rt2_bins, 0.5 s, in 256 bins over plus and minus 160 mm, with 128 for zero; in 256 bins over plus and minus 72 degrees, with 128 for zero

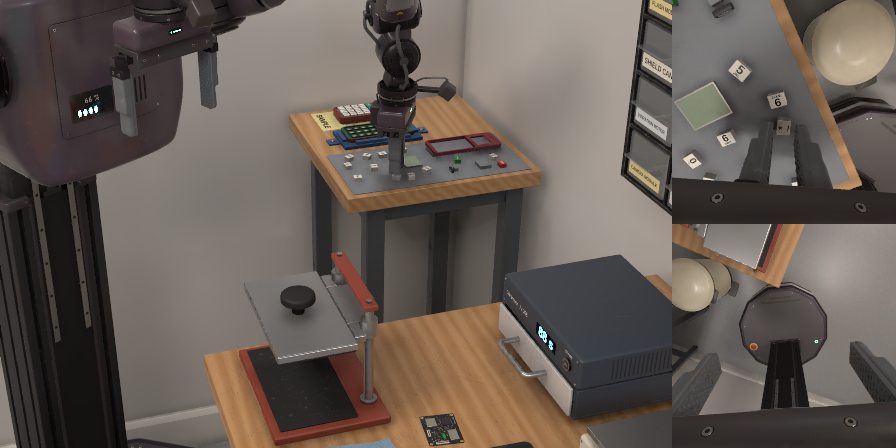R 306 -29 357, 0 0 -100, 0 -100 0, 110. L 145 569 30, 0 1 -100, 51 -86 0, 17. Base. Camera 1345 -782 880, -62 62 -47, 71 70 -1

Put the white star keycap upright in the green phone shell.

0 128 128 128 128 128 128 0 128 128 123 128 128 127 215 128 128 128
